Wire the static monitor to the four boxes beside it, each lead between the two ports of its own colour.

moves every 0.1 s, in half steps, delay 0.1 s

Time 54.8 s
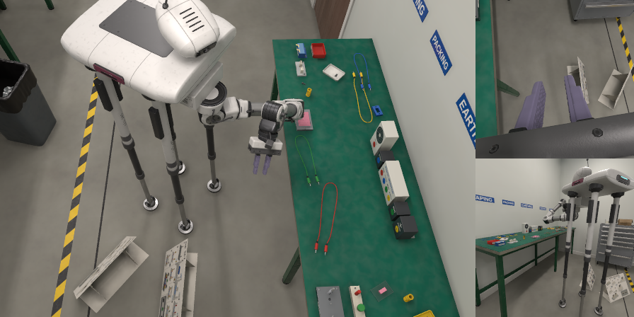C560 R533821422486578439403476492026e568841517

R597526564498494490500e458528598
R596534563499494492500e455532590
R594540562498496490500e452540575
R593546561499496489500e454552551
R588554557499494489500
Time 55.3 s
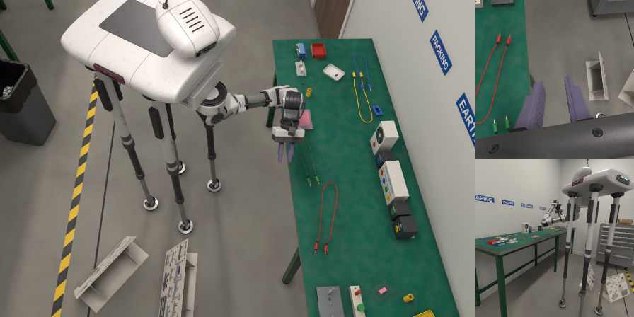C560 R558828438494577436402484489026e556851537

R585562554499494492500e448550545
R581570553499494492500e443540554
R577576552499494489500e442544543
R572584548499494489500
R567588544498496490500
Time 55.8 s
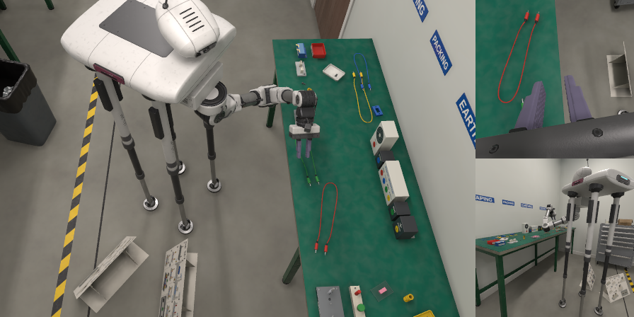C560 R578845451504576435402492484026e543864547

R562594542499496492500
R557596538499496492500
R554600535501496493500
R548600533501496493500
R542592531
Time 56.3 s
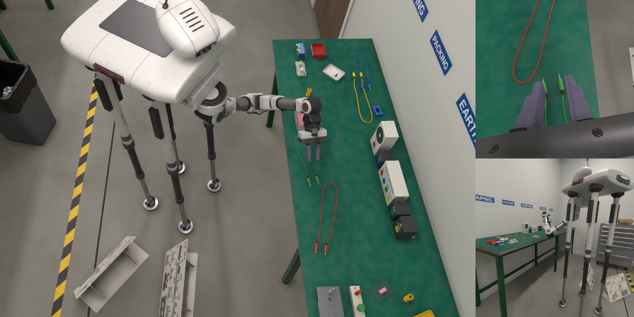C560 R593869461511575435402498481026e529879546

R536580525
R526558519
R515538510
R506518505
R503506503
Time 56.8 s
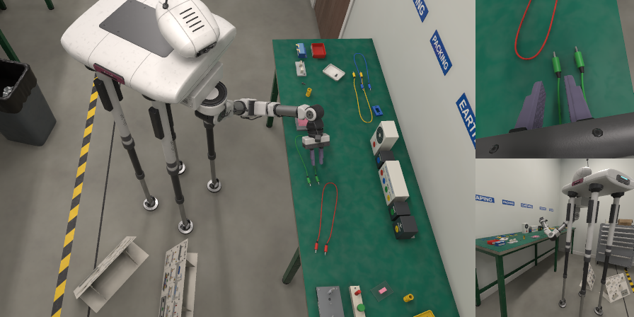C560 R600885465513575435402500481026e524884545

hold
hold
hold
R501504493
R501512483
R502522467
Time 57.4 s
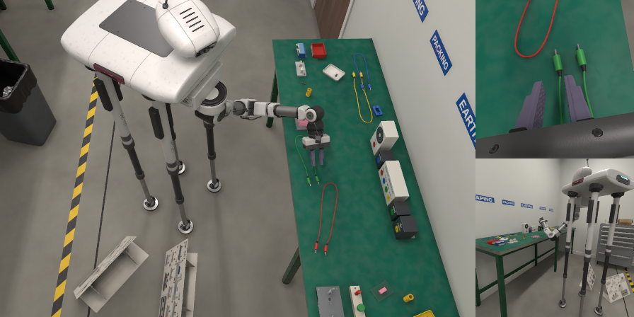C560 R600886465513575435402500481026e525884545

R504528459
R504534456498500499500
R502534460
R502532470
R503528481
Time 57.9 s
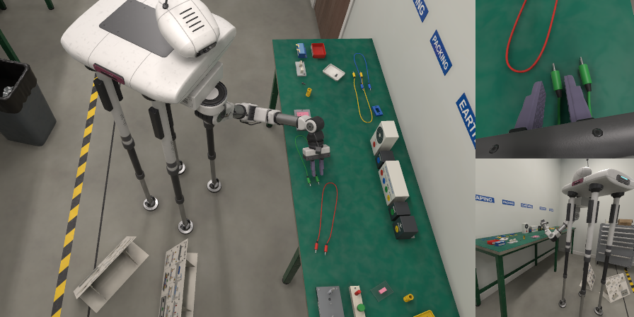C560 R601893455513574434402500481026e525887540

R502520491500498500500
R501512496
R498506499
hold
hold
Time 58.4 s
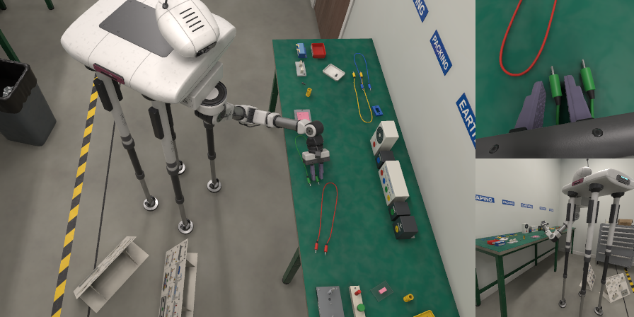C560 R601897453514574434402500480025e524889538

R500504500500500500475
hold
hold
hold
hold
hold
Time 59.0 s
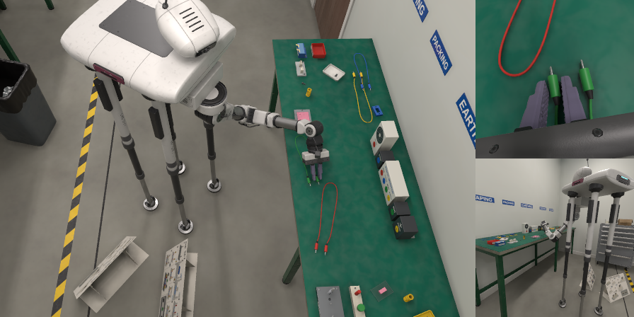C560 R600897453513574434402499480012e524889538

hold
hold
R503490500
R501474498503498500500
R498448496501492498500e519486503
R497424495500484500500e521484503
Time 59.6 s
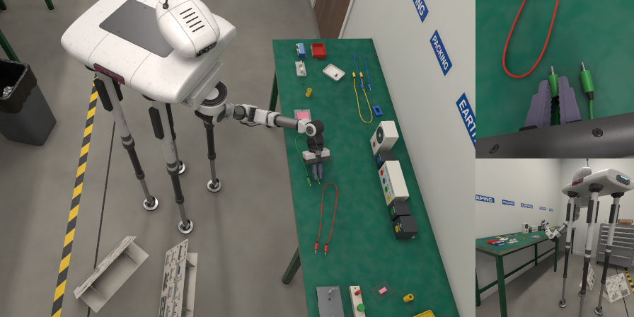C560 R601894453514574435402500479011e525888539

R495404493500474500500
R493390489500466500500
R491386482498462499500
R491388477497460500500
R495398469497460500500
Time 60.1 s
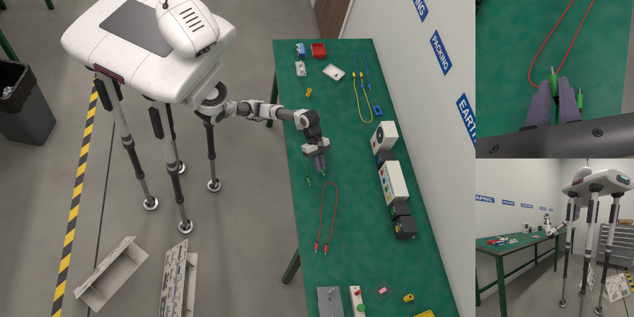C560 R599868450531574441411500454011e534881540

R500410463498460499500
R518438460498460499500
R541470464500458500500
R568510469500458500500
R585536475498458499500
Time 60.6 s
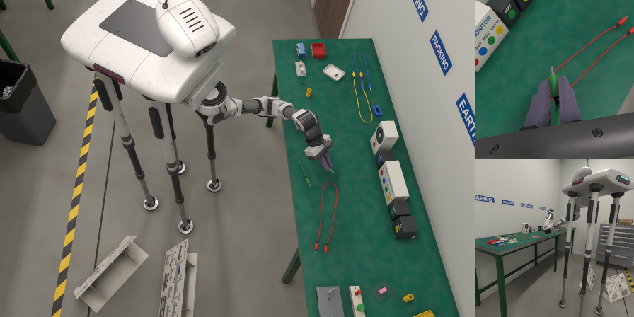C560 R606853441551574457435500424011e552866533

R595554481498460499500
R600560488498460499500
R601564492500458500500
R602566497500458500500
R601566502501458498500
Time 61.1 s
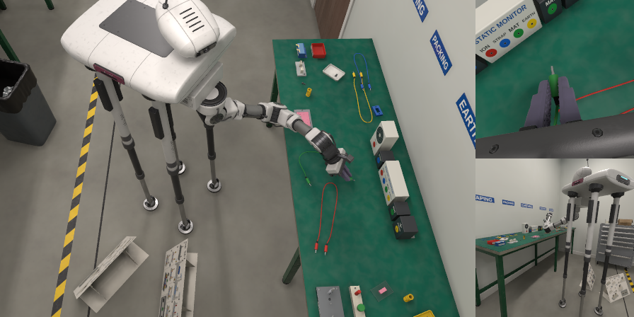C560 R631868437563574477466499406011e556866522

R600566503500460497500e520490454
R597566504500462497500e530464465
R595566505500464500500e537440471
R589558507500468500500e537434469
R576552507500476500500e530442468
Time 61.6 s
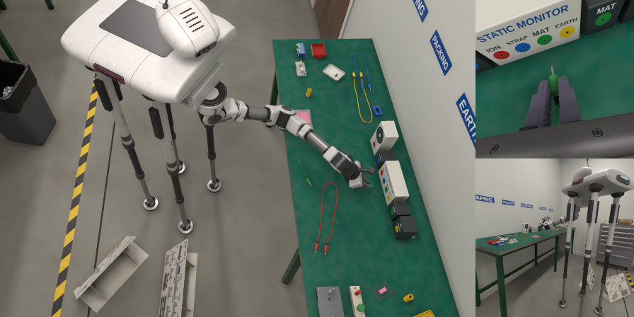C560 R655884438567574499498500400011e564856512

R554538507498486499500e521454478
R535526506e513466490
R517514504e507480498
hold
hold
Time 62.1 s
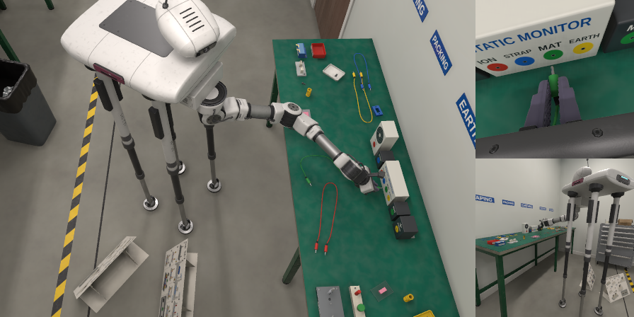C560 R663889439568573503505499400011e567849508

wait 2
R503502500
R507504498500498500500
R508504496
R508504496
R510504498
